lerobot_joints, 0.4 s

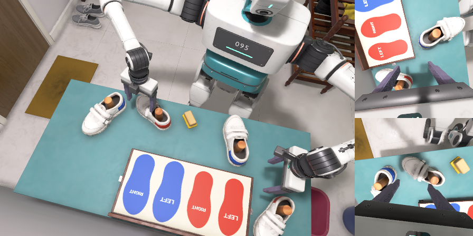R joints 123 59 -121 120 -83 78 56, 413 -274 129, 10 -3 -99, 1 100 -3, 98. L joints 105 63 -99 105 102 -87 -39, 450 293 147, 3 -12 -99, -99 -16 -1, 98. Torso joints 302. Base. Camera 743 40 961, -38 -16 -91, -47 88 3
{"right_j1.pos": 123.1, "right_j2.pos": 59.1, "right_j3.pos": -121.4, "right_j4.pos": 119.8, "right_j5.pos": -82.5, "right_j6.pos": 78.2, "right_j7.pos": 56.4, "right_grip.pos": 76, "left_j1.pos": 105.4, "left_j2.pos": 62.5, "left_j3.pos": -98.8, "left_j4.pos": 104.6, "left_j5.pos": 101.8, "left_j6.pos": -87.2, "left_j7.pos": -39.1, "left_grip.pos": 76, "t1.pos": 302.0, "forward.pos": 0.0, "left.pos": 0.0, "turn_left.pos": 0.0}

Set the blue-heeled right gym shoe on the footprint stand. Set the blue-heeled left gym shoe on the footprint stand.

{"right_j1.pos": 124.1, "right_j2.pos": 66.5, "right_j3.pos": -122.1, "right_j4.pos": 120.1, "right_j5.pos": -87.8, "right_j6.pos": 79.0, "right_j7.pos": 2.1, "right_grip.pos": 76, "left_j1.pos": 100.3, "left_j2.pos": 53.3, "left_j3.pos": -97.1, "left_j4.pos": 105.9, "left_j5.pos": 108.8, "left_j6.pos": -89.1, "left_j7.pos": -72.8, "left_grip.pos": 76, "t1.pos": 301.6, "forward.pos": 0.0, "left.pos": 0.0, "turn_left.pos": 0.0}
